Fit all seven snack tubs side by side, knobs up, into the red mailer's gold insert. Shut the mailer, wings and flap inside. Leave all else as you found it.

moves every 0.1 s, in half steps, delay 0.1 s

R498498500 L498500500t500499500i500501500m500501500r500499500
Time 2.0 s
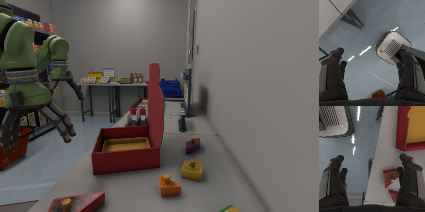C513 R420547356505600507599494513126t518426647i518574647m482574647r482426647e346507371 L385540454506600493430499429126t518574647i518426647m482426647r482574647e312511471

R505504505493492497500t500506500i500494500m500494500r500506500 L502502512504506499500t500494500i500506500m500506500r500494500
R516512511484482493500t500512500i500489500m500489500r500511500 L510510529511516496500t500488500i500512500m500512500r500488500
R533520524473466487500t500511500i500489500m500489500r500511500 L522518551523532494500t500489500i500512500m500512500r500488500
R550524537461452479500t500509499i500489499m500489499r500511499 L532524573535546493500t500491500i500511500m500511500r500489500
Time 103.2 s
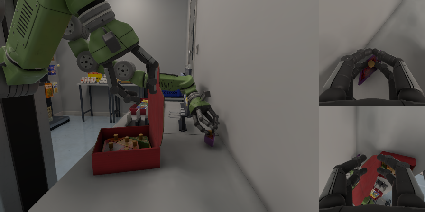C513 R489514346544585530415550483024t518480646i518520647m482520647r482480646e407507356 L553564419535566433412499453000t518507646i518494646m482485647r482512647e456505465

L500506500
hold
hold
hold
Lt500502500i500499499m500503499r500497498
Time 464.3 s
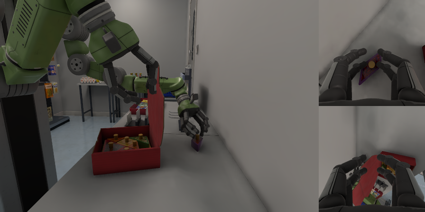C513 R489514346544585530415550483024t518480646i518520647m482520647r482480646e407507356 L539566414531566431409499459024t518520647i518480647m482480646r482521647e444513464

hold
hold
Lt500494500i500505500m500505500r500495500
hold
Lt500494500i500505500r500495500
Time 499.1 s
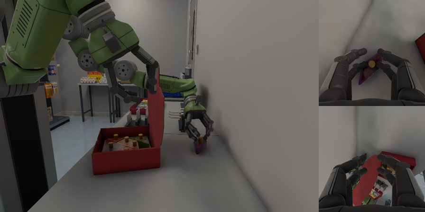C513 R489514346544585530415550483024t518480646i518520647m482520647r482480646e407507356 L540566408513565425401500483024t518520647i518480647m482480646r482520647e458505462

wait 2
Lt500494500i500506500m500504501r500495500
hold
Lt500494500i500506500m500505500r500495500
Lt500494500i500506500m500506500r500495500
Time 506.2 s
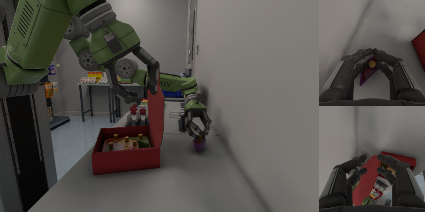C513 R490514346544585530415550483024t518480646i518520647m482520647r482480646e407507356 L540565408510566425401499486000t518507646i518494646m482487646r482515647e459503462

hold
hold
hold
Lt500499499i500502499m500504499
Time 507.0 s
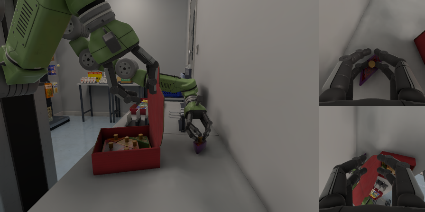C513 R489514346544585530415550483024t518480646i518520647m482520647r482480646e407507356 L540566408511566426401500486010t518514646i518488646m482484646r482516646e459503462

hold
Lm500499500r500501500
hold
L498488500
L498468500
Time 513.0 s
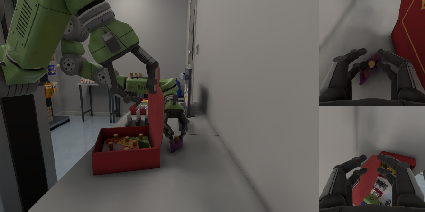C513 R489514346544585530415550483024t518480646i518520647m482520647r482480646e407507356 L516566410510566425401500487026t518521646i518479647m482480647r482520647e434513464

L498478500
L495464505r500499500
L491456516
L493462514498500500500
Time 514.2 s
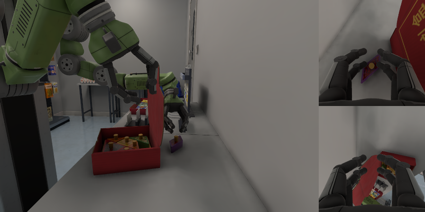C513 R489514346544585530415550483024t518480646i518520647m482520647r482480646e407507356 L516559410512566426401500484024t518520647i518480647m482480646r482520646e432511465

L498530500
L498534500
L498528500
L498518500
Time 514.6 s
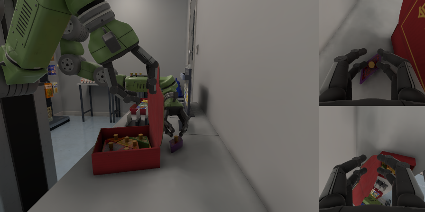C513 R489514346544585530415550483024t518480646i518520647m482520647r482480646e407507356 L516564410512566426401500484024t518520647i518480647m482480646r482520646e433513464

hold
hold
hold
Lt500494500i500506500m500504500r500495500
hold
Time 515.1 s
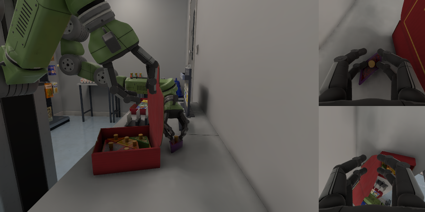C513 R489514346544585530415550483024t518480646i518520647m482520647r482480646e407507356 L516567410512566426401500484024t518520647i518480647m482480646r482520646e433514464

Lt500494500i500506500m500504500r500495500
Lt500494500i500506500m500505500r500495500
Lt500494500i500506500r500495500
Lt500494500i500506500m500499500r500499500
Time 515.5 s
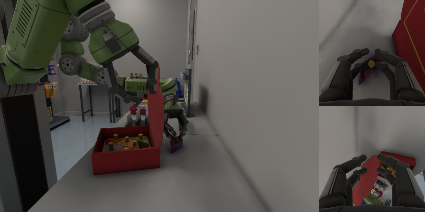C513 R489514346544585530415550483024t518480646i518520647m482520647r482480646e407507356 L516567410512566426401500484010t518513647i518487647m482484647r482515647e433514464

Lt500494500i500506500m500499500
Lt500499499i500502499m500502499r500497499
L502490500t500497498i500506497m500509497r500492497
L508474500t500496497i500508496m500511496r500489496
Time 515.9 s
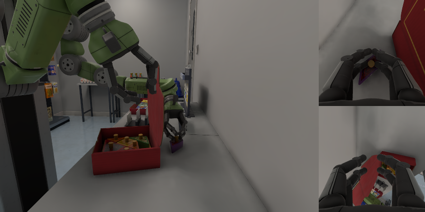C513 R489514346544585530415550483024t518480646i518520647m482520647r482480646e407507356 L516567410512566426401500484000t518507647i518492647m482483647r482514647e433514464

L532466498
L564470495t500498499i500503498m500506498r500494498
L588484493500502500500
L596502493500504500500
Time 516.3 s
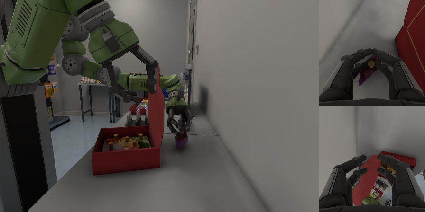C513 R489514346544585530415550483024t518480646i518520647m482520647r482480646e407507356 L523561410512566426401500484000t518506646i518494646m482485646r482513647e440510464

L576518495i500503499
L545528499
L515526501
hold
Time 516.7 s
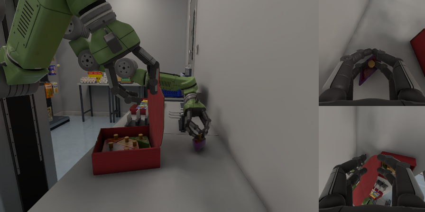C513 R490514346544585530415550483024t518480646i518520647m482520647r482480646e407507356 L540565408509565425401499487000t518506646i518493646m482485646r482513647e459502462

L498500500
hold
hold
hold
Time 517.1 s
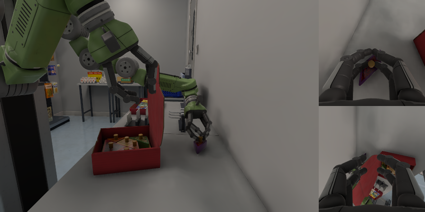C513 R489514346544585530415550483024t518480646i518520647m482520647r482480646e407507356 L540566408510566425401500486000t518506646i518493646m482485646r482513647e460502462

L496498501
hold
Lt500500499i500502499m500505498r500495498
Lt500505500i500496500m500501499r500500499
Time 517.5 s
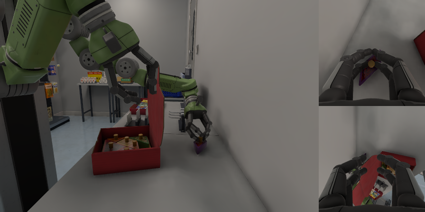C513 R490514346544585530415550483024t518480646i518520647m482520647r482480646e407507356 L540567408510566425401499486000t518506646i518493646m482485646r482513647e460502462

Lt500511501i500489501m500496500r500505500
Lt500512501i500487501m500495500r500507500
Lm500495501r500507500
Lr500504500
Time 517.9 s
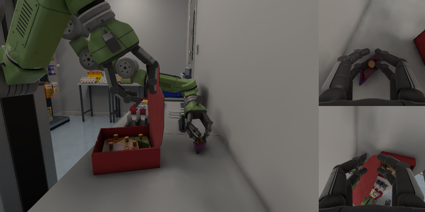C513 R489514346544585530415550483024t518480646i518520647m482520647r482480646e407507356 L540566408510566425401500486015t518516647i518485646m482483646r482517647e460502462

Lm500499500r500501500
hold
L498488500
L498466500
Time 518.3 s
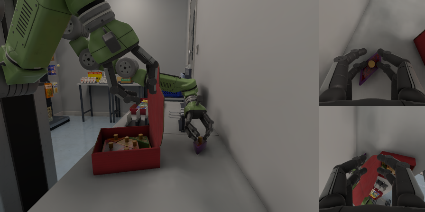C513 R489514346544585530415550483024t518480646i518520647m482520647r482480646e407507356 L540566408510566425401499486024t518520647i518480647m482480647r482520647e460502462

L495452505
L490450512498498498500
L492470510498496498500
L499500496
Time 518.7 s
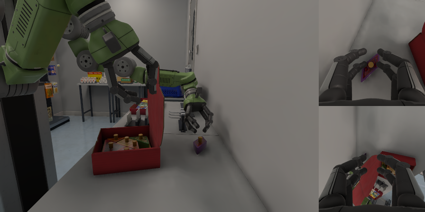C513 R489514346544585530415550483024t518480646i518520647m482520647r482480646e407507356 L539558410512565425401500485024t518520647i518480647m482480646r482520647e457501463

L504516489500498500500
L502512491
hold
hold
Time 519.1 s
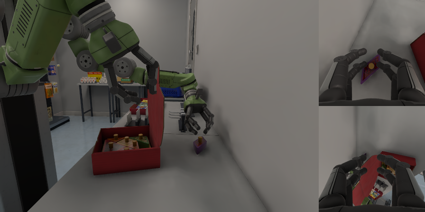C513 R490514346544585530415550483024t518480646i518520647m482520647r482480646e407507356 L540560408513565425401500483024t518520647i518480647m482480646r482520647e457502462

hold
hold
L498512502
L500526502
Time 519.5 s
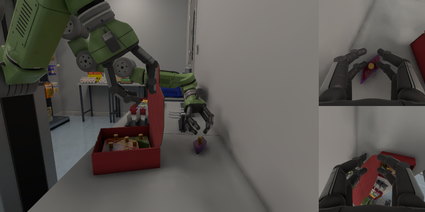C513 R489514346544585530415550483024t518480646i518520647m482520647r482480646e407507356 L540560408513565425401500483024t518520647i518480647m482480646r482520647e457502462

L498532502
L498526502
L496516501
hold
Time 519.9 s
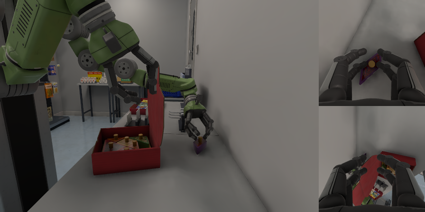C513 R490514346544585530415550483024t518480646i518520647m482520647r482480646e407507356 L540566409512565425401500484024t518520647i518480647m482480646r482520647e458503462

hold
hold
Lt500497500i500503500m500502500r500497500
Lt500495500i500505500m500505500r500495500
Lt500495500i500505500r500495500
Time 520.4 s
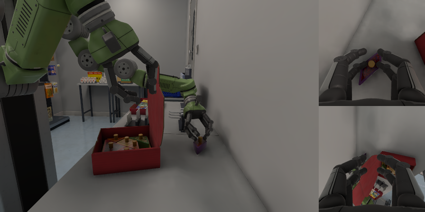C513 R489514346544585530415550483024t518480646i518520647m482520647r482480646e407507356 L540566408513565425401500484023t518519647i518480647m482480646r482520647e458503462

Lt500495500i500505500m500505500r500495500
Lt500495500i500505500m500505500r500495500
Lt500495500i500505500m500501500r500499500
Lt500495500i500505500m500500499
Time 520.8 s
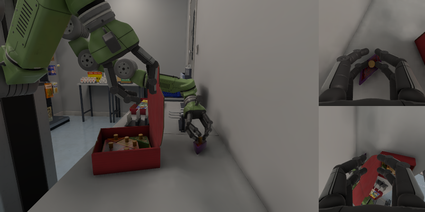C513 R489514346544585530415550483024t518480646i518520647m482520647r482480646e407507356 L540566408513565425401500483011t518513647i518486647m482485647r482515647e458503462

Lt500495500i500505500m500500499r500500499
Lt500495500i500505500
Lt500496500i500506500
Lt500498498i500505497m500505498r500494498
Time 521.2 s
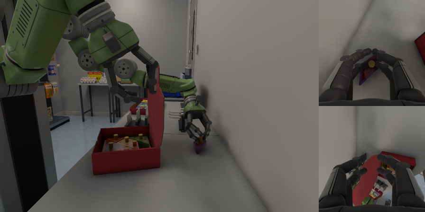C513 R489514346544585530415550483024t518480646i518520647m482520647r482480646e407507356 L540566408513565425401500484000t518507647i518492647m482484647r482515647e458503462

Lt500496497i500508496m500509497r500490497
L496496501t500498498i500504497m500505498r500494498
L490482502t500498499i500503498
L478466502m500504499
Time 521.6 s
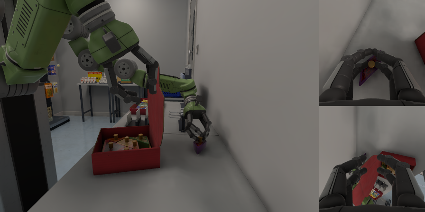C513 R489514346544585530415550483024t518480646i518520647m482520647r482480646e407507356 L540566408513565425401500484000t518506646i518494646m482485646r482514646e458503462

L448466506500502500500
L418476508500504500500
L404496509500504500500e412538509
L408510508500506500500e420536508
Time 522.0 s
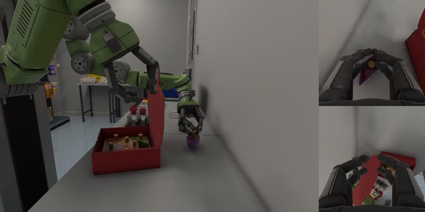C513 R490514346544585530415550483024t518480646i518520647m482520647r482480646e407507356 L530561410512566425401500484000t518506646i518493646m482485646r482514646e446507463

L434526505
L466532503
L488524500
hold
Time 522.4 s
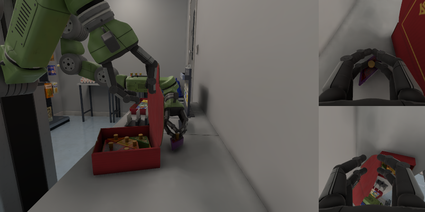C513 R489514346544585530415550483024t518480646i518520647m482520647r482480646e407507356 L517565411511566425401501487000t518506646i518493646m482485646r482514646e434513465

hold
hold
hold
hold
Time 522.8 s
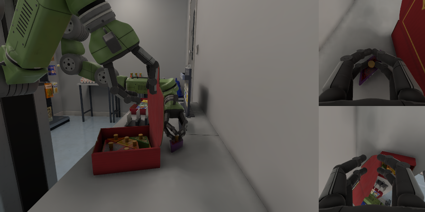C513 R490514346544585530415550483024t518480646i518520647m482520647r482480646e407507356 L516566411510566425401500487000t518506646i518493646m482485646r482514646e434513465

hold
hold
hold
Lt500500499i500502499r500496499
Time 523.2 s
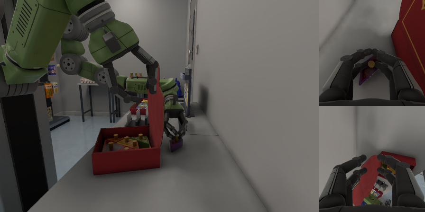C513 R489514346544585530415550483024t518480646i518520647m482520647r482480646e407507356 L516566411510566425401500487000t518506646i518493646m482485646r482514646e434513465

Lt500505500i500496500m500501499r500500499
Lt500511501i500489501m500497500r500505500
Lt500512501i500487501m500495500r500506500
Lr500506501
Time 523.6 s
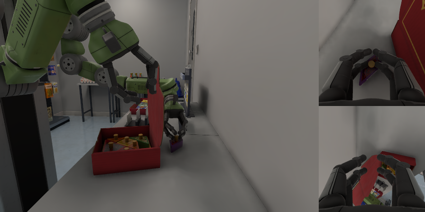C513 R489514346544585530415550483024t518480646i518520647m482520647r482480646e407507356 L516566411510566425401500487005t518511646i518490646m482484646r482515646e434513465

Lr500503500
Lr500501500
hold
L498490500
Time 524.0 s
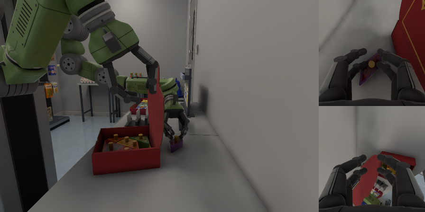C513 R489514346544585530415550483024t518480646i518520647m482520647r482480646e407507356 L516566411510566425401500487024t518520647i518480647m482480646r482520646e434513465

L498476500
L502462508
L509456516
L509460515
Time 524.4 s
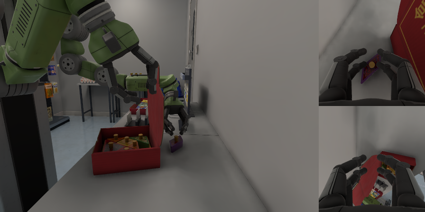C513 R489514346544585530415550483024t518480646i518520647m482520647r482480646e407507356 L517561412510566425401500487024t518520647i518480647m482480646r482520646e433512465

L498472498500498500500
L489492488500496502500
L489514488500496502500
L495520493498496500500
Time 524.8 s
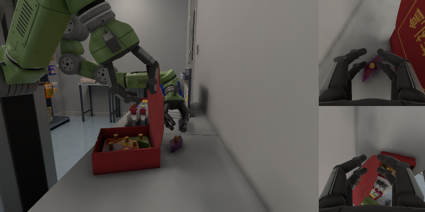C513 R489514346544585530415550483024t518480646i518520647m482520647r482480646e407507356 L517557411511566426401500485024t518520647i518480647m482480646r482520646e433510465

hold
hold
hold
hold
L496514503
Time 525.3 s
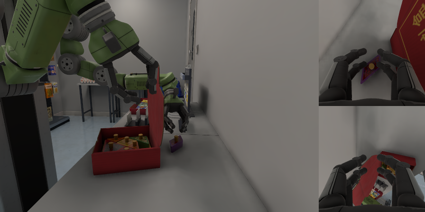C513 R489514346544585530415550483024t518480646i518520647m482520647r482480646e407507356 L517559411512565425401500484024t518520647i518480647m482480646r482520646e432512465

L496528503
L498532502
L498528500
L498518500
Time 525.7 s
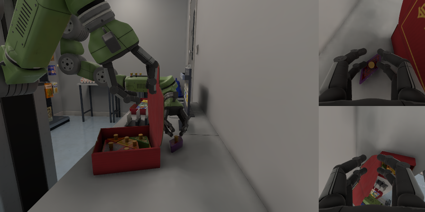C513 R489514346544585530415550483024t518480646i518520647m482520647r482480646e407507356 L516563411512565425401500484024t518520647i518480647m482480646r482520646e433513465

hold
hold
hold
Lt500495500i500505500m500505500r500496500
hold
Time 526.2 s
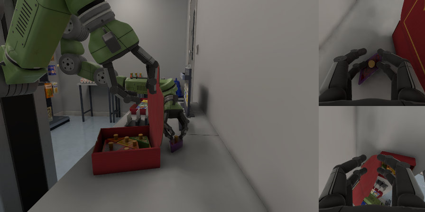C513 R489514346544585530415550483024t518480646i518520647m482520647r482480646e407507356 L516566411512565425401500484024t518520647i518480647m482480646r482520646e433514465

Lt500495500i500505500r500496500
Lt500495500i500505500m500505500r500495500
Lt500495500i500505500m500505500
Lt500495500i500505500m500505500r500495500
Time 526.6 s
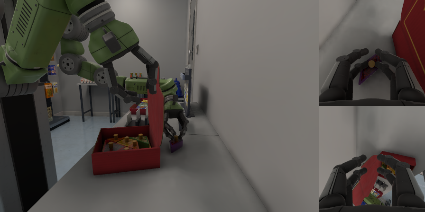C513 R489514346544585530415550483024t518480646i518520647m482520647r482480646e407507356 L516566411512565425401500484013t518514647i518485647m482484647r482516646e433514465

Lt500495500i500506500m500499500r500501500
Lt500495500i500506500
Lt500495500i500506500m500499499
Lt500499499i500503498m500506498r500495498
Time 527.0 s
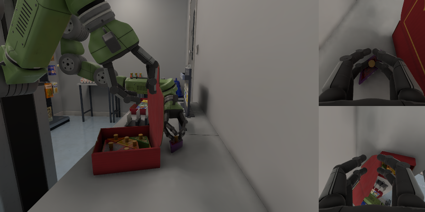C513 R489514346544585530415550483024t518480646i518520647m482520647r482480646e407507356 L516566411512565425401500484002t518508647i518491647m482485647r482516647e433514465

L502490500t500495498i500508496m500512497r500488497
L508474500t500497498i500505497m500509498r500491498
L532466498
L564470493
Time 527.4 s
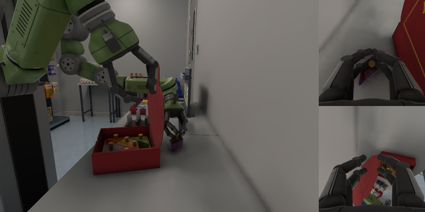C513 R489514346544585530415550483024t518480646i518520647m482520647r482480646e407507356 L517564411512565425401500484000t518506646i518493646m482487647r482514647e433513465

L588486491500502500500
L596502491
L578518494
L544526497
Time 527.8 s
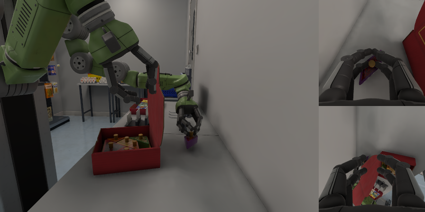C513 R489514346544585530415550483024t518480646i518520647m482520647r482480646e407507356 L534562409511565425401499485000t518506646i518493646m482487647r482514647e451505463

L515526501
L500512502
Lt500498499
hold
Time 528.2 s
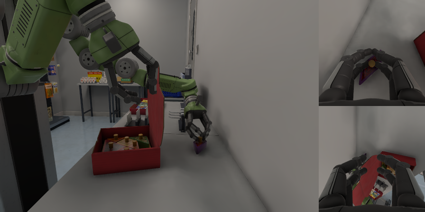C513 R489514346544585530415550483024t518480646i518520647m482520647r482480646e407507356 L540566408511565425401499485000t518506646i518493646m482487647r482514647e459502462

hold
hold
hold
hold
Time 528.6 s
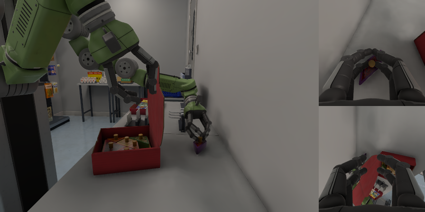C513 R490514346544585530415550483024t518480646i518520647m482520647r482480646e407507356 L540566408511565425401500485000t518506646i518493646m482487647r482514647e459503462

Lt500499499i500502499m500506498r500494498
Lt500505500i500495500m500501499r500499499
Lt500512500i500488500m500495499r500504499
Lt500513500i500487500m500494499r500505499
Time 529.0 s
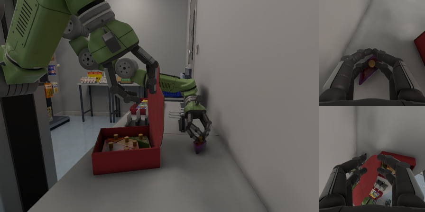C513 R489514346544585530415550483024t518480646i518520647m482520647r482480646e407507356 L540566408511565425401500485000t518507646i518493646m482486647r482515647e459503462

Li500490501m500494500r500505500
hold
Lm500498500
hold
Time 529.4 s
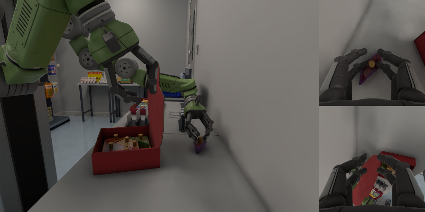C513 R489514346544585530415550483024t518480646i518520647m482520647r482480646e407507356 L540566408512565425401500485023t518520646i518481646m482481646r482519646e459503462

L498490500
L498476500
L498460498
L497446496
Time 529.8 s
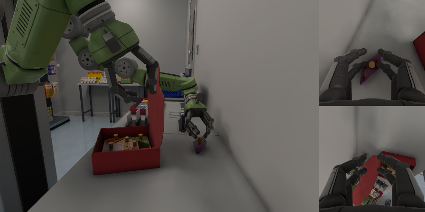C513 R490514346544585530415550483024t518480646i518520647m482520647r482480646e407507356 L540564408512565425401500484024t518520646i518480647m482480646r482520647e459502462

L501454494500500498500
L504482489502500500500
L503506493
L497516507
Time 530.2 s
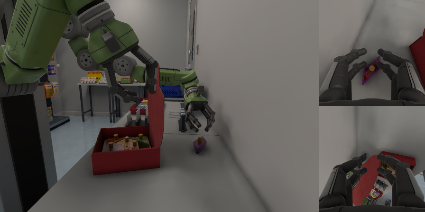C513 R489514346544585530415550483024t518480646i518520647m482520647r482480646e407507356 L541557407512566426401500484024t518520646i518480647m482480646r482520647e458500462

L491516514
L492506510
hold
hold
